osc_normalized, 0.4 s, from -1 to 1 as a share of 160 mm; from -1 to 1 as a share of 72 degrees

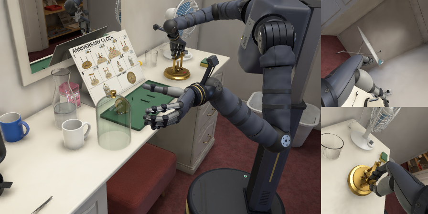R 411 -431 135, 0 0 -100, -45 -89 0, 14, tips 14 32 124, 25 61 126, 6 61 125, -10 41 58, -22 40 53. L 446 562 390, 97 20 12, 19 -98 10, 96, tips 15 12 123, 21 -106 124, 4 -106 125, -13 -107 122, -28 -104 102. Camera 372 1229 762, 5 -86 -51, -99 -9 5

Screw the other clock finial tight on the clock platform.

[0.000, 0.000, 0.000, 0.000, 0.000, 0.000, 0.49, 0.006, -0.020, -0.001, -0.007, 0.026, -0.001, 0.006, 0.023, -0.001, 0.001, -0.002, 0.040, -0.001, -0.011, 0.038, 0.000, 0.000, 0.000, 0.000, 0.000, 0.000, -1.00, 0.000, 0.000, 0.000, 0.000, 0.000, 0.000, 0.000, 0.000, 0.000, 0.000, 0.000, 0.000, 0.000, 0.000, 0.000]
